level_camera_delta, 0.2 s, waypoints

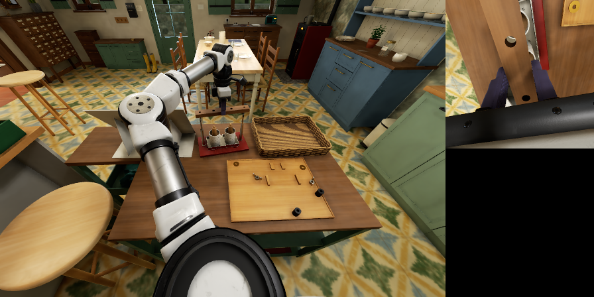R -2 380 600, 0 100 0, 20 0 -98, 33. Base. Camera 609, 0 73 68, 100 0 0

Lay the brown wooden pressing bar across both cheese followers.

R500505499500500500490 B500500500
